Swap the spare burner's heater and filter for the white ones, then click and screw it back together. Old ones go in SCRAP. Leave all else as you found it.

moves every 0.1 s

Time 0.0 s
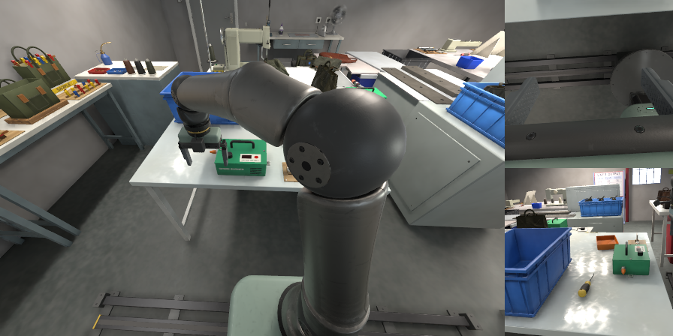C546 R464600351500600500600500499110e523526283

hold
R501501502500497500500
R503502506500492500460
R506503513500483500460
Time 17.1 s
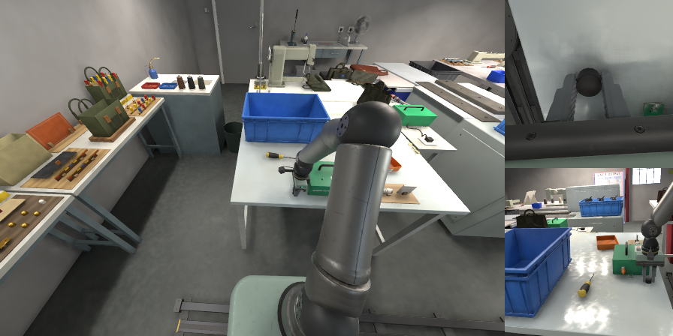C546 R555675376500600500503500600026e556545320

hold
hold
R500499500
R500493500
R500485501
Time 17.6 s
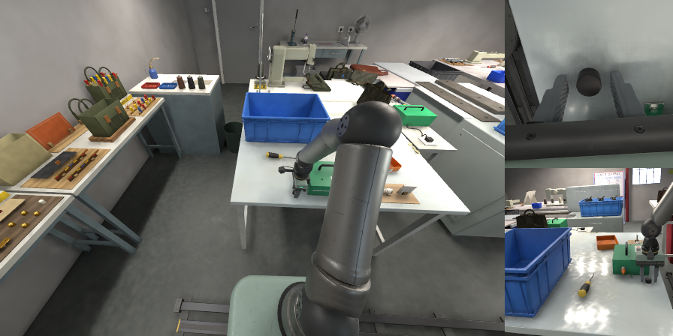C546 R555675376500600500503500600045e556545319

R498477508501501500500
R494472517501501500510
R490475528500501501500
R487482538500502501500
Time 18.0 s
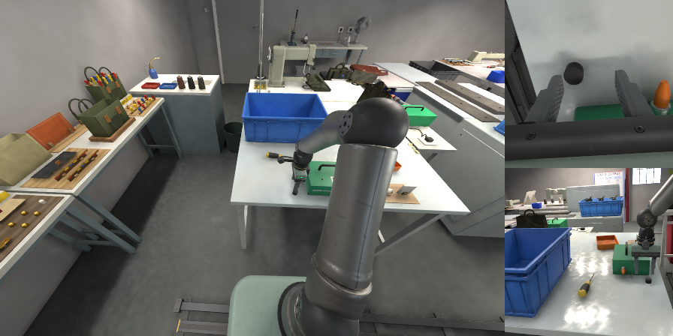C546 R553663383500600501504499600055e555543317

R485491544501502500500
R484495546501502500500
R484497547501502501500
R484499547501502501500
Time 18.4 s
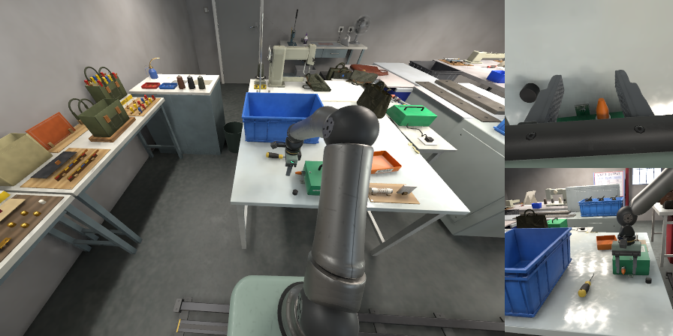C546 R545660403499600501508499600055e552551327

R484499546501502500500
R484499546501503500500
R485498547502503501500
R485498547502502501500
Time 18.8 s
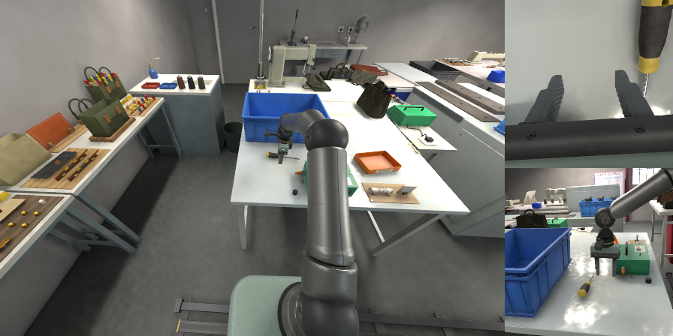C546 R538660423498600502512498599055e547566339

R485498545502502500500
R486499541
R489499532501501500500
R493499521501501501500
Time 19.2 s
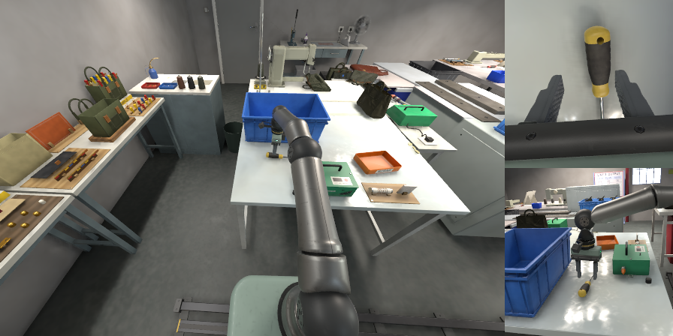C546 R532659440498600503514497599055e541588349

R497498511
hold
hold
hold
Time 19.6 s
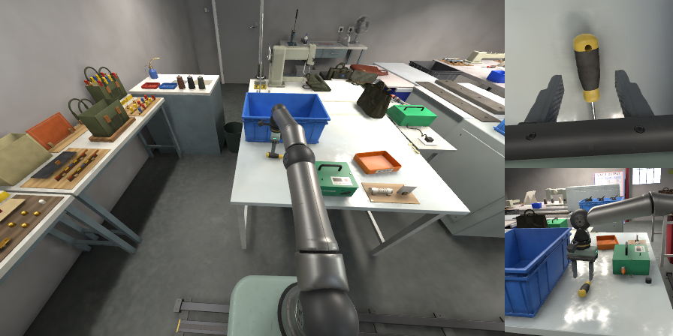C546 R531659443497600504514496599055e539595351

R499506500500500499497
R498514500
R496524500500499498500
R496529501500499498500
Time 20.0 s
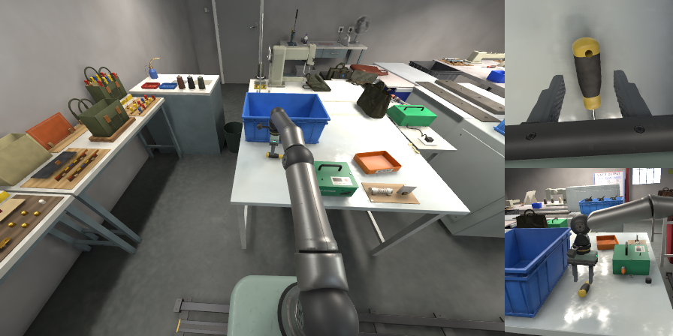C546 R530665443499600504514496599052e538596351

R497528501
R499522501500500499500
R500513500500500499497
R499507500500500500497
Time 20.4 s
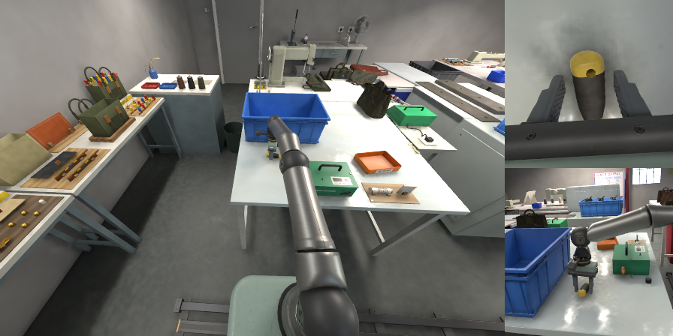C546 R529674443501600504513496599050e537602352

R500503500
hold
hold
R500499500500500500497
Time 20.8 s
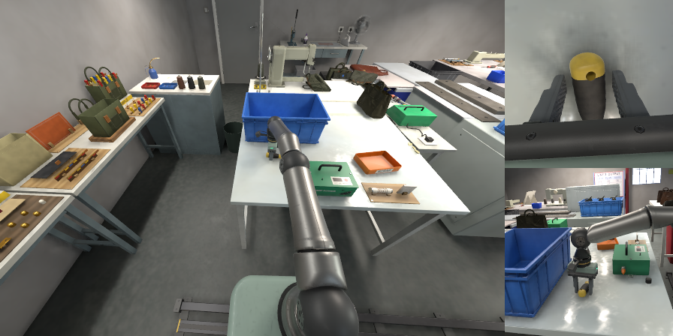C546 R529675443500600504513496599049e537603352

hold
R500500500500500500497
hold
R500500500500500500497
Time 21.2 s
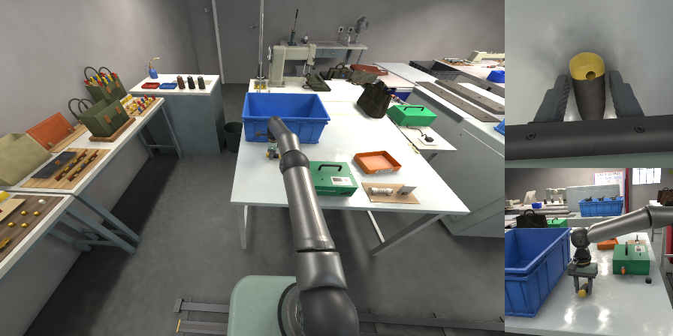C546 R529675443500600504513496599043e537603352

hold
R500500500500500500497
hold
R500500500500500500497
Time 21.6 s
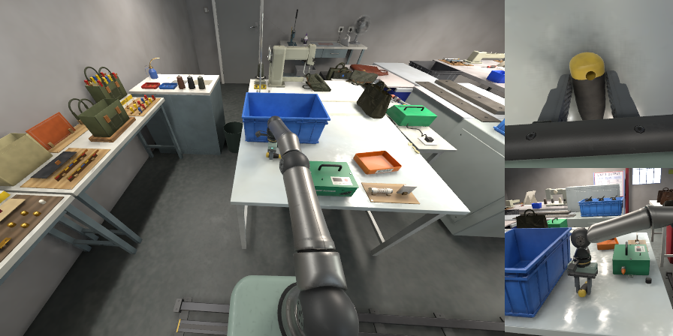C546 R529675443500600504513496599037e537603352

hold
R500500500500500500497
hold
R500499500
R500493499
R499484497500500501500
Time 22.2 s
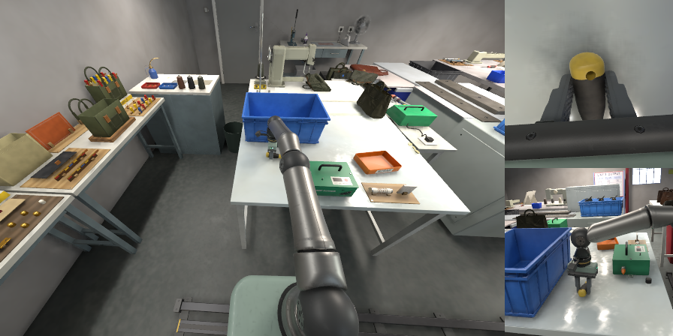C546 R529674443500600504513496599033e537601352

R499472491500499503500
R498462484500499505500
R498456477501499507500
R497457473501499509500
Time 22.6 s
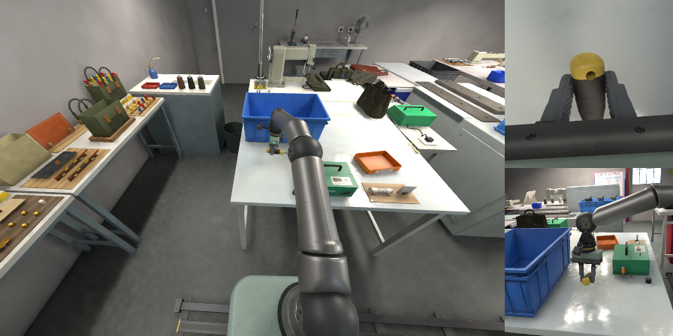C546 R529659437493600505512496599033e543581346

R497458470500498510500
R497460468500498511500
R498465463500498512500
R499471459500498514500
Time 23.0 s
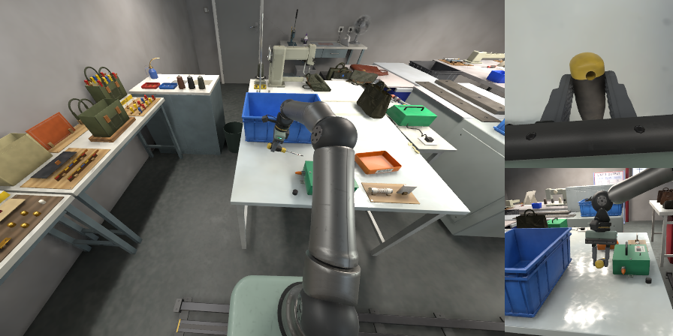C546 R528642422477597505510497599033e552559333

R499479456500497515500
R501487453500497516500e525471465
R502496451500497517500
R504503451500498517500
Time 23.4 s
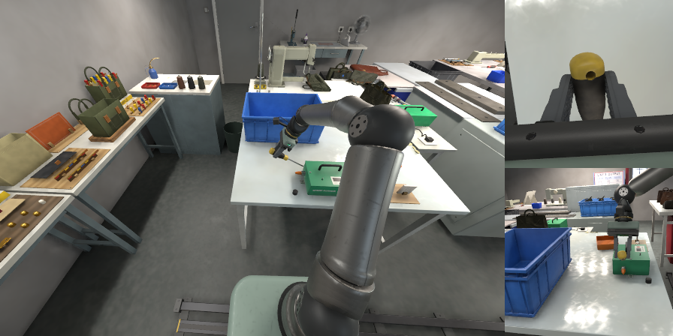C546 R528636402454589504507499600033e564546318

R507508454500498516500
R509510459500497514500
R513510472500498510500
R516509484500499506500
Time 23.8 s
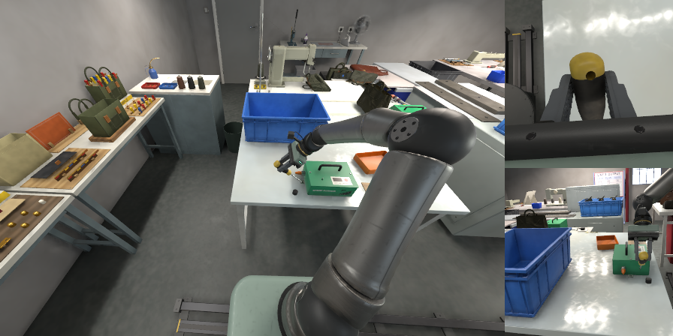C546 R532640385438578503504499600033e575543309

R514506493
R510504498
R505502500
R502501500499500500500
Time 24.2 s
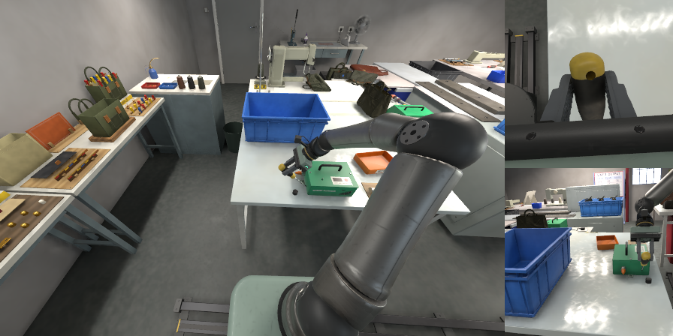C546 R536642383436577503504500600033e579544308

hold
hold
R502497500500500498500
R506494500500500496500
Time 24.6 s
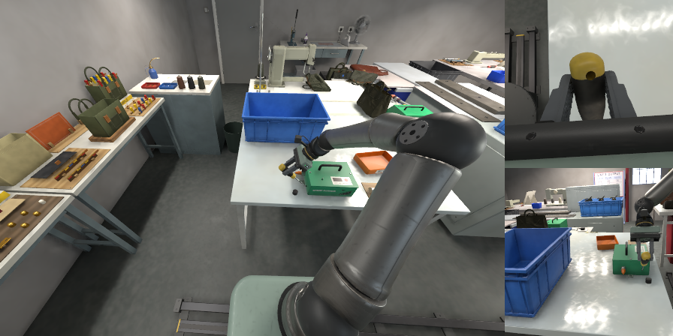C546 R537642383436577502504500600033e578544308

R511490500500500492500
R516487499500500489500
R518485499499500487500
R520485499499500486500
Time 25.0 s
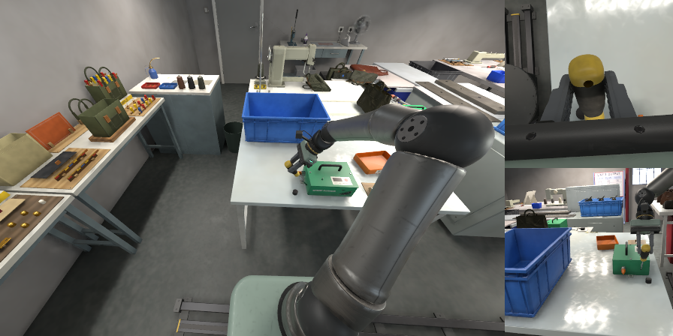C546 R543636383449586502504500600033e572539304

R522486499499500486500
R523487499499500486500
R524489500500500486497
R524491499500500486500
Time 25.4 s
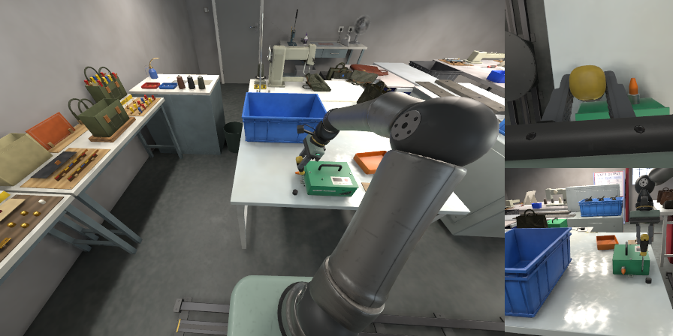C546 R553631382468595501504500600032e566535301

R525492498499499486500
R526493499499500486500
R526494499499500486500
R523496499499500486500
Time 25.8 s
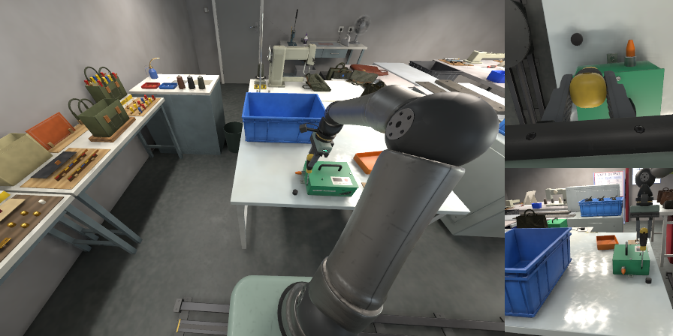C546 R564628382488599500503500600032e562533299

R517498499500500488500
R510498499500500492500
R504492499500500496500
R501485500
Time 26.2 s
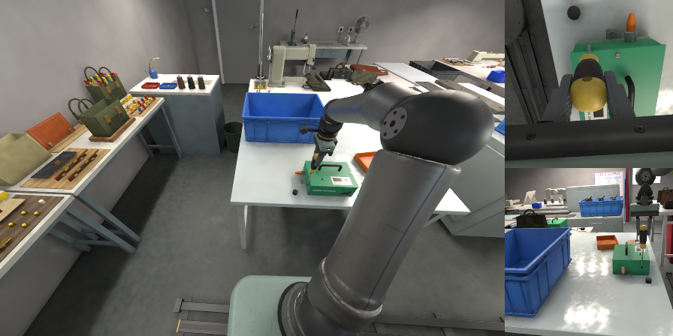C546 R569626382500600500504500600032e560532298

R498475500
R497470501
R497473500
R498480500500504500500
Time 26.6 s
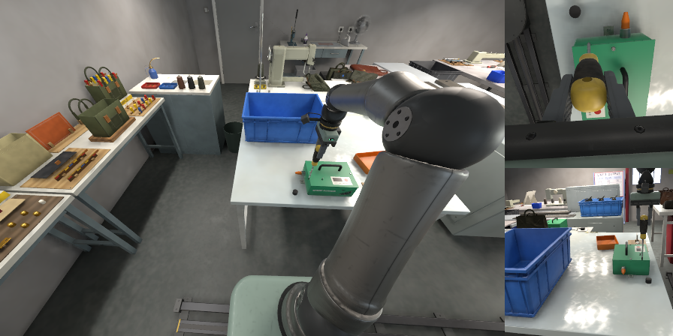C546 R569616382500600501504499600032e558530295

R500490502500523500500
R501497503500544500500
R501501504500554500500
R502501505500556500500
